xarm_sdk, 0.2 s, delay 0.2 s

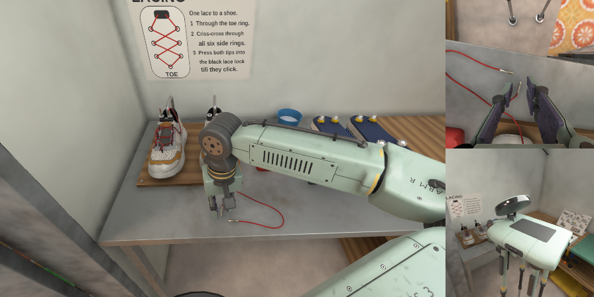R 522 -111 42, 0 0 -100, 10 100 0, 27. Base. Head -17 41. Camera 236 -25 516, 72 -22 -66, -29 -96 0
arm.set_servo_cartesian([522.0, -110.6, 42.0, -179.9, 0.1, 174.4])
arm.set_gripper_position(192)
base.move(0.0, 0.0, 0.0)
head.move(-17.1, 41.3)

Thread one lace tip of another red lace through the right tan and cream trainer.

arm.set_servo_cartesian([530.8, -112.4, 41.8, -180.1, 0.1, 214.8])
arm.set_gripper_position(255)
base.move(-0.1, 0.0, 0.0)
